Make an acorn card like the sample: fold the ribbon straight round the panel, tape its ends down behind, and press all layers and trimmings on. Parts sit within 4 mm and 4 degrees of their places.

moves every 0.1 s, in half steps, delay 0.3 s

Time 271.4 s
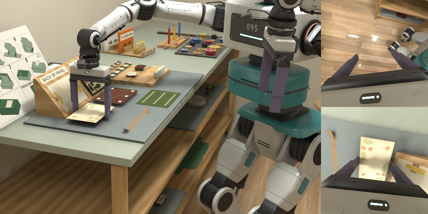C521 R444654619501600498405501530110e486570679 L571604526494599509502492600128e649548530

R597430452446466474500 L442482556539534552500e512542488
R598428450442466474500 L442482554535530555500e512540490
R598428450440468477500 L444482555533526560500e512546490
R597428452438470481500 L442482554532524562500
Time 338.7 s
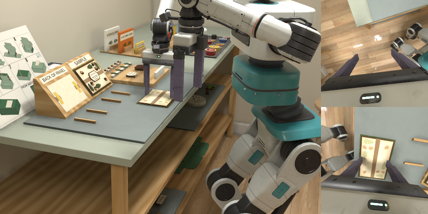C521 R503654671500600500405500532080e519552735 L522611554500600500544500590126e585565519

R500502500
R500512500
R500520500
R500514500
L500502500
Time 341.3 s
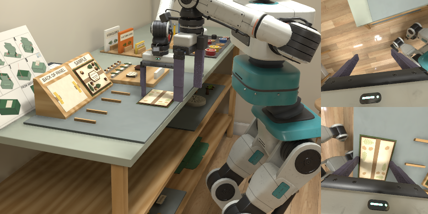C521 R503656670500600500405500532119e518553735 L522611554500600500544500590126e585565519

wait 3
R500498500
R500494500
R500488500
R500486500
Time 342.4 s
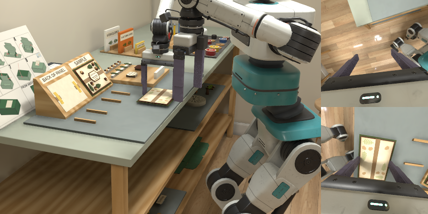C521 R503654670500600500405500532110e519552735 L522611554500600500544500590126e585565519

hold
R500510500
R500520500
R500522500
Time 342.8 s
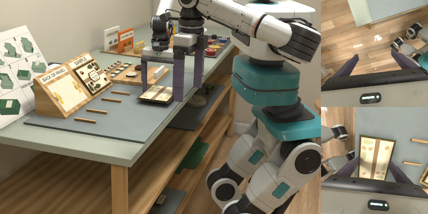C521 R503652670500600500405500532110e520551736 L522611554500600500544500590126e585565519

R500516500
R500508500
R500502500500500500510
R500500500500500500509
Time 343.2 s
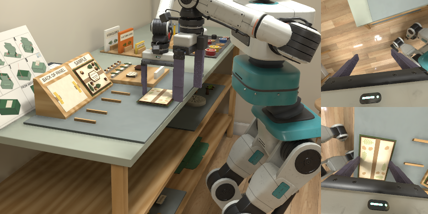C521 R503655670500600500405500532110e519553735 L522611554500600500544500590126e585565519

hold
hold
hold
hold
R500498500
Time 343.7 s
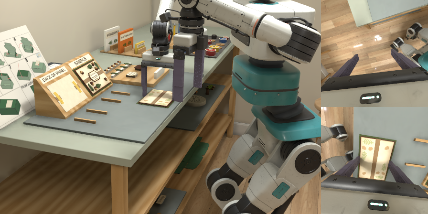C521 R503656670500600500405500532110e518553735 L522611554500600500544500590126e585565519

R500494500
R500488500
R500478500
R500474500
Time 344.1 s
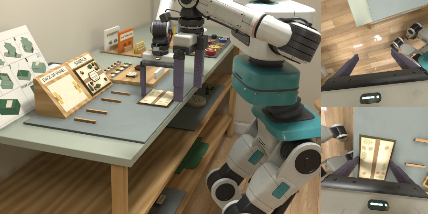C521 R503656670500600500405500532119e518553735 L522611554500600500544500590126e585565519

R500482500e506486501
hold
hold
hold
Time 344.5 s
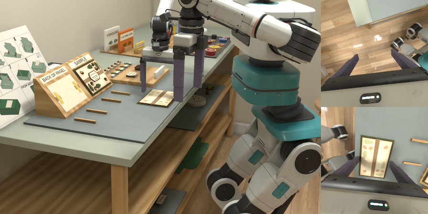C521 R503652670500600500405500532119e520551736 L522611554500600500544500590126e585565519

R499488502
R496476509500504500460
R474474539500524500460
R452480572500548500460e520516563
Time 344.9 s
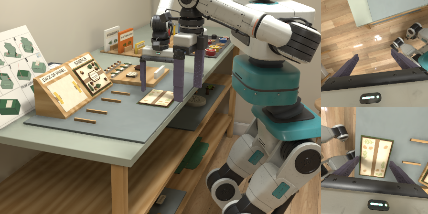C521 R503651671500600500405500532119e520550736 L522611554500600500544500590126e585565519

R437488598500564500500e524534578
R427492613500572500500e529538578
R423490618502576501460e528536565
R423490618502576501460e526536553
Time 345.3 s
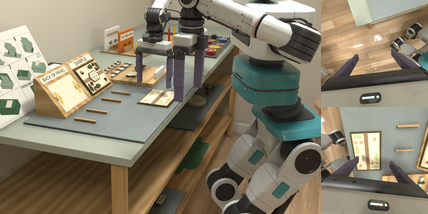C521 R495646681500600500416501554109e523551744 L523611554500600500544500590126e586565519

R423492618502576501460
R423492618502576501460
R423492618502576501500e503520512
R425494613502574501500e496522505
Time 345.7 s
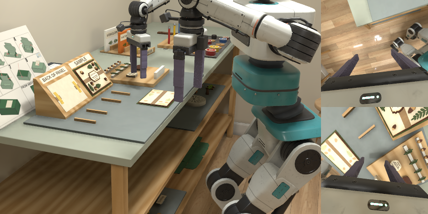C521 R478644707500600499459501591079e529559759 L523611554500600500544500590126e586565519

R439500593502560501500
R454508567504544502471
R474514534504524502500
R491518509
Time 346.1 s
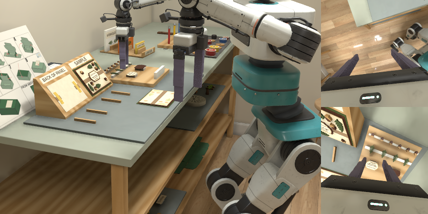C521 R462642732501600499515501599052e531564762 L522611554500600500544500590126e585565519

R498512499
hold
hold
hold
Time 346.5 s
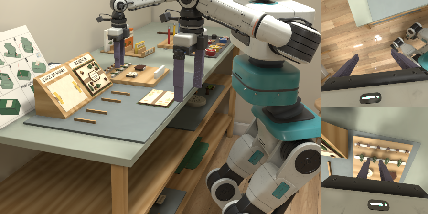C521 R458645739501600500530500595033e529566761 L522611554500600500544500590126e585565519

R498514499
R498526499
R500522500
R500510500500500500478
R500504500
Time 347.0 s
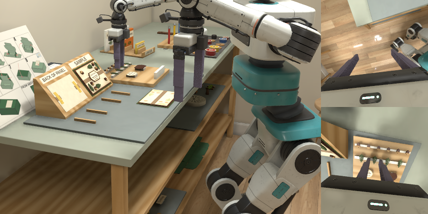C521 R458647739500600500529500596033e529567761 L523611554500600500544500590126e585565519

hold
hold
hold
hold
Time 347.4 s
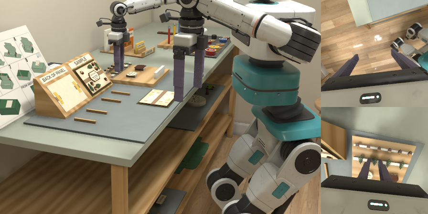C521 R458650739500600500529500596020e528568761 L523611554500600500544500590126e585565519

R500480500500498500493
R504460493500490500504
R524460456500456500500
R544476419500418500500
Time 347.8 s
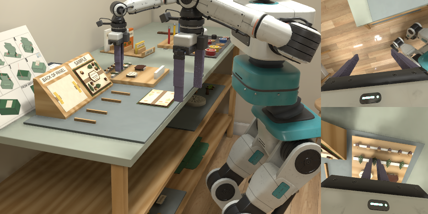C521 R458650739500600500529500596018e528568761 L523611554500600500544500590126e585565519

R553490401500398500500
R555502396499394497500e495490491
R556506394499392497500e488492483
R557506392498390499500e485494480
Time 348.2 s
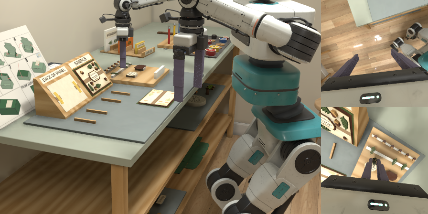C521 R463643730499600501496499600018e530565762 L523611554500600500544500590126e585565519

R557508392498390499500e479494470
R558508395498392499500
R558506395499392497500
R555506396498392499500
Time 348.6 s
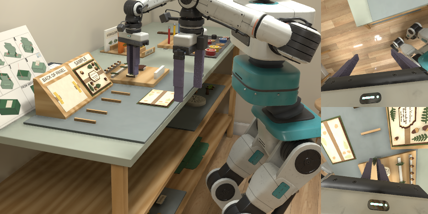C521 R477644704499600500417499556018e528563759 L522611554500600500544500590126e585565519

R556506394498392499500e467498440
R556506394500392500500e467496431
R556506394500392500500e468500424
R554508397498394499500e471506422
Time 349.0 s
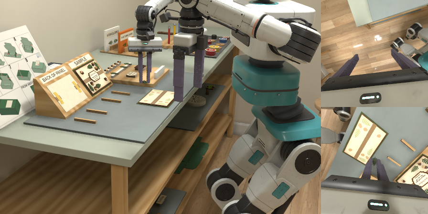C521 R489645680500600500403500477018e521563749 L522611554500600500544500590126e585565519

R545514417498412499500
R533518441498436499500
R518520467498466499500
R505518489500490500500
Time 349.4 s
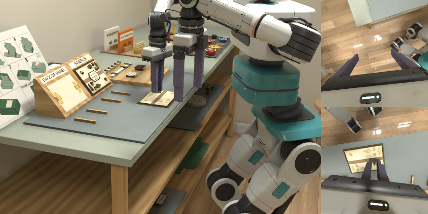C521 R501647658500600500449500414018e514563732 L522611554500600500544500590126e585565519

hold
hold
hold
R499510502
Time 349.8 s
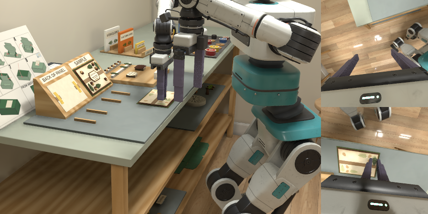C521 R505651652500600500469500405018e512566725 L522611554500600500544500590126e585565519

R501520503
R501522503
R500516500
R500510500
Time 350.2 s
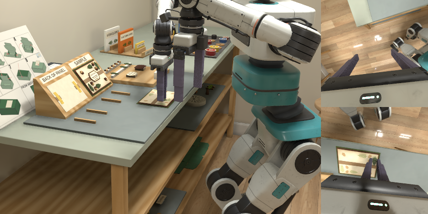C521 R505652652500600500469500405018e512566725 L523611554500600500544500590126e585565519

R500506500
R500504500
hold
hold
